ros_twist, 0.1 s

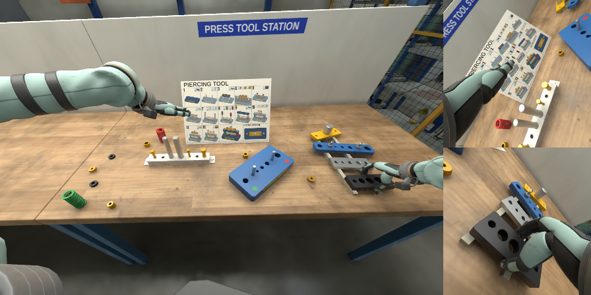R 586 -405 30, 0 0 -100, 96 27 0, 48, tips 13 10 105, 20 70 105, 6 70 105. L 500 284 221, 0 0 -100, -97 25 0, 25, tips 47 -87 63, 22 -120 81, 3 -129 86. Base. Camera 143 21 517, 70 20 -68, 24 -97 -3

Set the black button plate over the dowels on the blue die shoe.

right_twist: {linear: {x: -0.001, y: 0.007, z: 0.050}, angular: {x: 0.00, y: 0.00, z: 0.00}}
right_gripper: {position: 0.033}
right_thumb: {thumb_x: 0.000, thumb_y: 0.000, thumb_z: 0.000}
right_index: {index_x: 0.000, index_y: 0.000, index_z: 0.000}
right_middle: {middle_x: 0.000, middle_y: 0.000, middle_z: 0.000}
left_twist: {linear: {x: 0.000, y: 0.000, z: 0.000}, angular: {x: 0.00, y: 0.00, z: 0.00}}
left_gripper: {position: 0.025}
left_thumb: {thumb_x: 0.000, thumb_y: 0.000, thumb_z: 0.000}
left_index: {index_x: 0.000, index_y: 0.000, index_z: 0.000}
left_middle: {middle_x: 0.000, middle_y: 0.000, middle_z: 0.000}
cmd_vel: {linear: {x: 0.000, y: 0.000}, angular: {z: 0.00}}
